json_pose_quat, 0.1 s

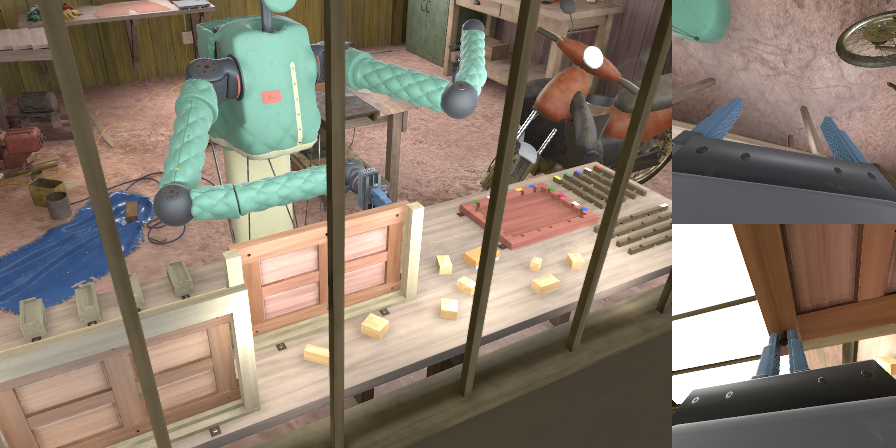R 857 -43 273, 100 -8 0, 0 0 -100, 12. L 246 768 282, 0 0 -100, 0 100 0, 110. Base. Camera 1906 -812 1038, -73 43 -54, 51 86 0
{"right": {"position": [0.857, -0.043, 0.273], "rotation": [0.477, -0.480, 0.520, -0.521], "gripper": 0.012}, "left": {"position": [0.246, 0.768, 0.282], "rotation": [0.001, 0.000, -1.000, 0.001], "gripper": 0.110}, "base": [0.000, 0.000, 0.000]}

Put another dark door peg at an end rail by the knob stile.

{"right": {"position": [0.867, -0.045, 0.273], "rotation": [0.477, -0.481, 0.520, -0.521], "gripper": 0.026}}
